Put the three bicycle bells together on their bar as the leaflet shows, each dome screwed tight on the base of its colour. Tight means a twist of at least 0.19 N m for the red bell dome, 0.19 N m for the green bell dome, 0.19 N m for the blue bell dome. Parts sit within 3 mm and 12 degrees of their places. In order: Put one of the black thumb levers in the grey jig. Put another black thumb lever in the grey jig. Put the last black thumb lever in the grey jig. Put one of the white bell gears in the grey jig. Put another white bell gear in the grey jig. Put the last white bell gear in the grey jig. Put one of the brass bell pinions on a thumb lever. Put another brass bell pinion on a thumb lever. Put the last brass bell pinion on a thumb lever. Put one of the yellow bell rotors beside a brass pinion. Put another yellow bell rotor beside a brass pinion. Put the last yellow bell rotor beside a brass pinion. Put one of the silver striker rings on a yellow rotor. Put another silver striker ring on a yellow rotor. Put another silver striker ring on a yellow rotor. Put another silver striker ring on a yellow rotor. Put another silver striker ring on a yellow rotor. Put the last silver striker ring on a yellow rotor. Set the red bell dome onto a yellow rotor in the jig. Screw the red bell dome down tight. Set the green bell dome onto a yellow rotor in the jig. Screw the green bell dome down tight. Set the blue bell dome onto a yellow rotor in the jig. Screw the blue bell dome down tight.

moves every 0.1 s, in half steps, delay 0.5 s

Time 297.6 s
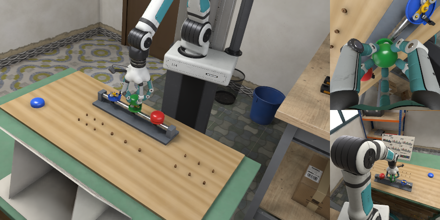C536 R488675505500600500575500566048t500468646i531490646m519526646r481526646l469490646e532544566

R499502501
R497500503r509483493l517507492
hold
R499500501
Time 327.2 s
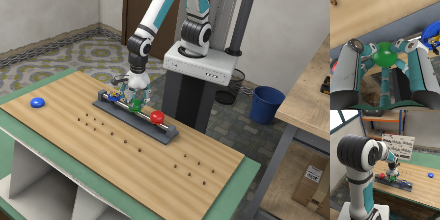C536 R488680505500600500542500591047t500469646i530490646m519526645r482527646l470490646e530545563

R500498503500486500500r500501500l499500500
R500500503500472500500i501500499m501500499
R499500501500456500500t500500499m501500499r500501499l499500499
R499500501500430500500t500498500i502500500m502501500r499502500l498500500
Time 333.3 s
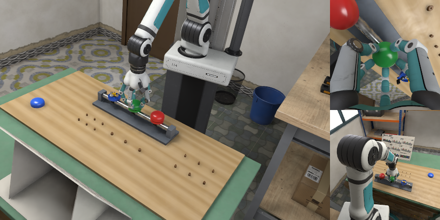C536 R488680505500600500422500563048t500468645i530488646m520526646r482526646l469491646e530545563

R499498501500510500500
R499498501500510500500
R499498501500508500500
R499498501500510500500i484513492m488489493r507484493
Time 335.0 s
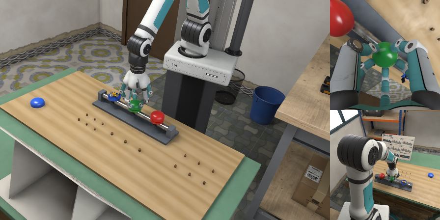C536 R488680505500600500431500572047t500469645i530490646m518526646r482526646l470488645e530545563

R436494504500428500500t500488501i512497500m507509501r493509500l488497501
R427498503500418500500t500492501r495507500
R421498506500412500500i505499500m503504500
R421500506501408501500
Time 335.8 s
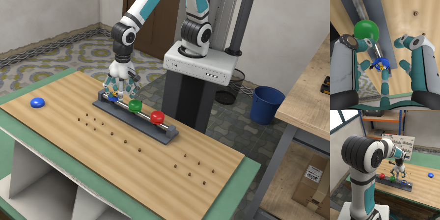C536 R469671506501600499400501507072t500455647i542486646m526535647r474536647l458486647e524546564

R418498507499404501500
R418498507500404503500
R418498507500406503500
R418498504499406501500
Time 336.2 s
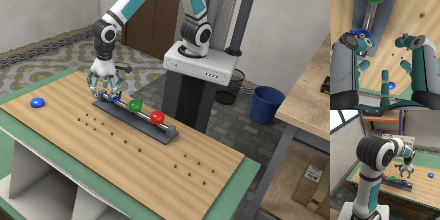C536 R451671507501600500418501443074t500455647i543486647m526536646r474536647l457486647e515550561

R417500505499404501500
R418500507499404501500
R418498507500404503500
R418498507500406503500
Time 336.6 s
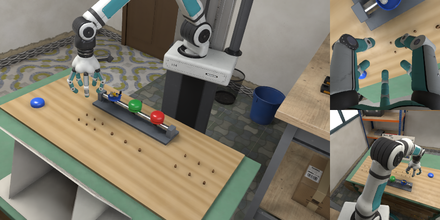C536 R433671508501600500475500403074t500455647i543486647m526536646r474536647l457486647e505556558

R420500505499406501500
R420504505499404501500
R420516505499406501500
R421534506500408503500
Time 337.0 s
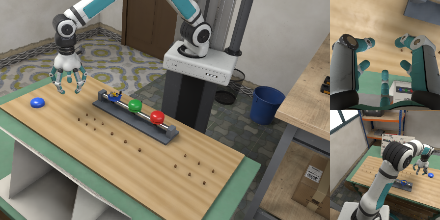C536 R415672509501600500544500410074t500455647i543486647m526536646r474536647l457486647e494565556

R431550505500420503500
R443558503499434501500
R462550503499452501500
R476534503499470501500
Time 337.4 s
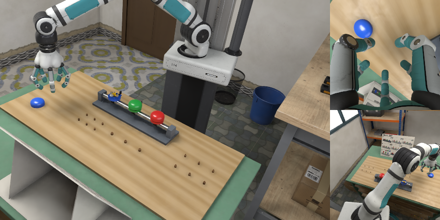C536 R397673510501600500591499460074t500455647i543486647m526536646r474536647l457486647e483578555

R490514502500484503500
hold
hold
hold
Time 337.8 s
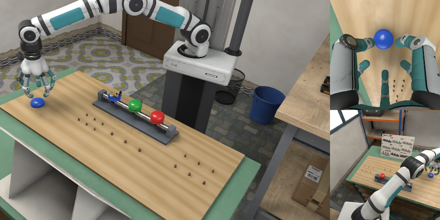C536 R385685511501600500600499509074t500455647i543486647m526536646r474536647l457486647e473595553

R501498501
hold
R501498501500502500500
R501500501500506500500
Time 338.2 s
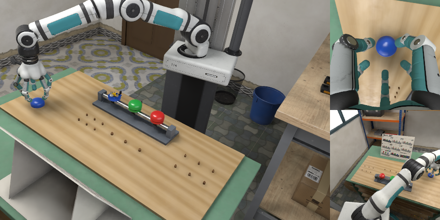C536 R383687511500600500599500516074t500455647i543486647m526536646r474536647l457486647e472598553

R502506504500512500500
R499512507500520500500
R499518507500524500500
R500524506499520501500
R502526504499514501500
R502524504
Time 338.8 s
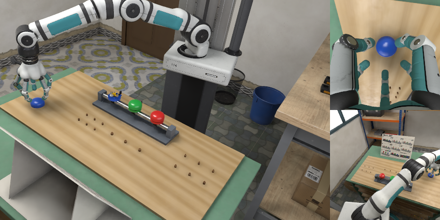C536 R383688511500600500599500513074t500455647i543486647m526536646r474536647l457486647e472598553

R501520501500502500500
R501512501
R503504500
hold
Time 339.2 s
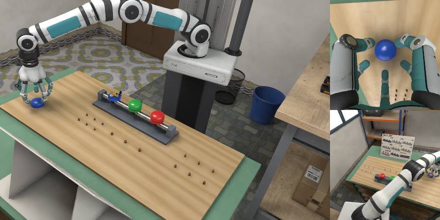C536 R382692512500600500600500498074t500455647i543486647m526536646r474536647l457486647e471600553

hold
hold
R501498501
Rt500501500i499500500r500499500l501500500
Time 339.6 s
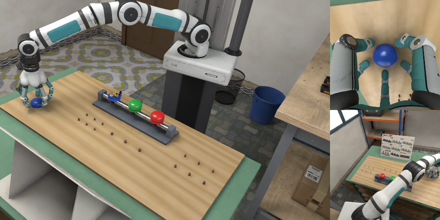C536 R382697513500600500600500496074t500455647i543486647m526536646r474536647l457486647e471602553

Rt500505500i496501500m498497500r502496500l504501500
Rt500508500i493502500m496494500r504494500l507502500
Rt500510500i490503500m494492500r506492500l509503500
Rt500511500i489504500m493491500r507491500l511504500
Rt500506500i495502500m496495500r503496500l505502500
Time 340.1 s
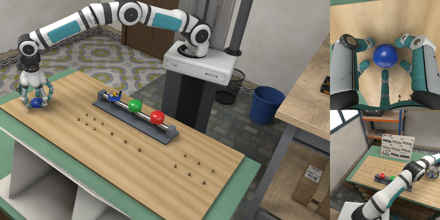C536 R382697513500600500600500496074t500455647i543486647m526536646r474536647l457486647e471602553

Rt500504500i495502500m499499500l505502500
Rt500504498i495502498m497496498r504495498l504501498
Rt500509496i488504495m493490495r508489495l511503495
R504498501t500514494i482506492m488484492r512483491l517505492
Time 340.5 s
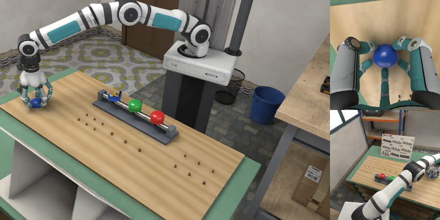C536 R382697513500600500600500496054t500466647i533489647m521529647r479529647l466489647e471602553

R506496500t500514494i482506492m488484492r513483491l517506493
R506496500
hold
Rl516505493
hold
R501494501
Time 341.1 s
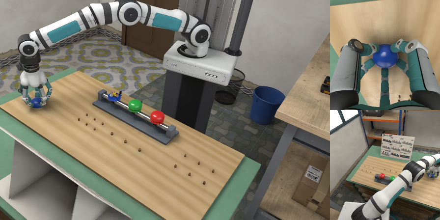C536 R383697513500600500600500496049t500469646i530490646m520527646r480527646l470490646e471602553

R504484501
R511468502500498500500
R526444504500494500500
R546424506500492500500
R568414508500488500500
R591418510500484500500
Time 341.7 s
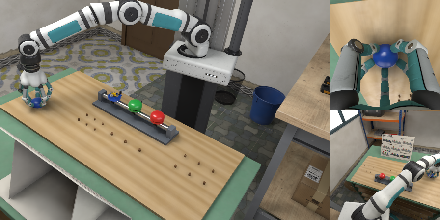C536 R383696512500600500600500496049t500469646i530490646m520527646r480527646l470490646e471601553

R611434512500482500500
R625452514501480499500
R632474515501478499500
R632488515501478499500
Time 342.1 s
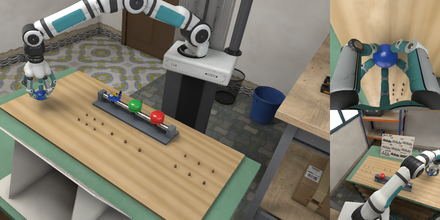C536 R392682513500600500600500502049t500469646i530490646m520527646r480527646l470490646e479584555

R632496515501478499500
R632498515500476497500
R630500515500478497500
R621500516501480499500r513485492
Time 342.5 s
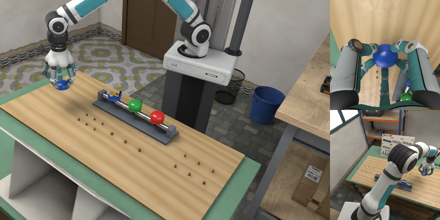C536 R417671516499600500599501516049t500469646i530490646m520527646r480527646l470490646e497562560

R602502512500482500500
R581506509499486499500
R556508507500490497500
R533506506
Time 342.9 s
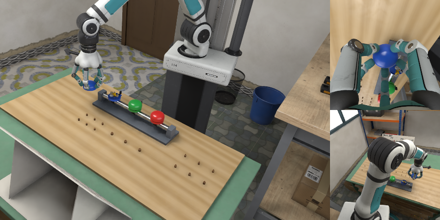C536 R445671519500600500595500532049t500469646i530490646m520527646r480527646l470490646e514549565

hold
hold
hold
R500500503500498500500
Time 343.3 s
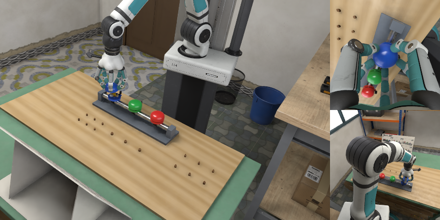C536 R463673521499600500591501543049t500469646i530490646m520527646r480527646l470490646e524545569

hold
R501498501
hold
hold
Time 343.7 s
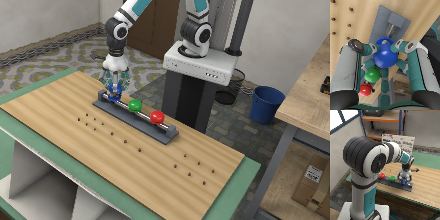C536 R464673521500600500590500543049t500469646i530490646m520527646r480527646l470490646e525544570

R499498501
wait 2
R500500500
R499506501m488486493
R497512500
R499516501
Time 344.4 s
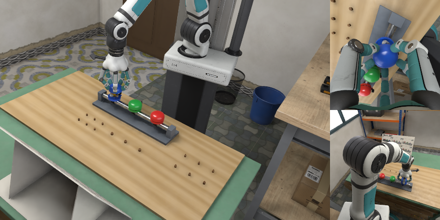C536 R464673521500600500590500544049t500469646i530490646m520527646r480527646l470490646e525544570

R499518501
R500518503
R501514501
R501508501
R501504501
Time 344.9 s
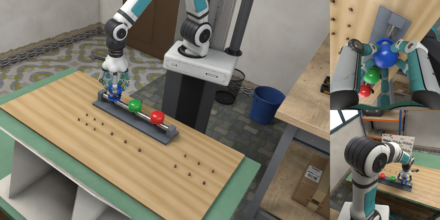C536 R464675521500600500590500544049t500469646i530490646m520527646r480527646l470490646e523545568

R499502501
hold
hold
hold
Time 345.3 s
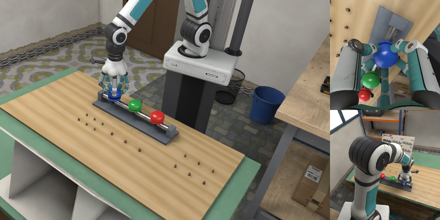C536 R464679521500600500590500544049t500469646i530490646m520527646r480527646l470490646e522546567

R500502500
R501502499
R503502500
hold
R503502503
R502502504
hold
R500504506
R500504503
R501506501
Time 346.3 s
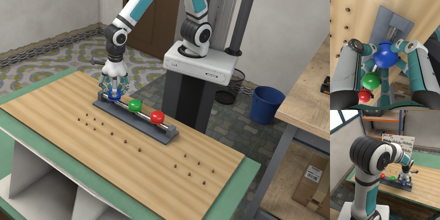C536 R464679521500600500590500544049t500469646i530490646m520527646r480527646l470490646e521546567

hold
Ri482505492m487486493r514486492
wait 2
R500506503500524500500
R500506503500550500500
R501506501500578500500
R501506501500596500500
R501506501499606499500
R501506501499608499500
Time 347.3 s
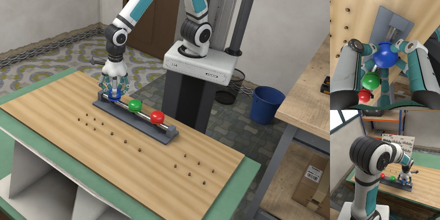C536 R464679521500600500591500542049t500469646i530490646m520527646r481527646l470491646e521546567

R501506501501608499500
R501506501501606499500i483507492r513485492
R501506501500606500500
R501506501500608500500
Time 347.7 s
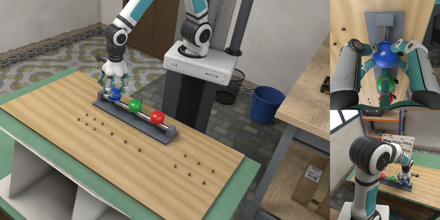C536 R464679521499600500599501484049t500469646i530490646m520527646r481527646l470491646e521546567

R501506501499608499500
R501506501499608499500
R500506503500608500500
R501506501501608499500
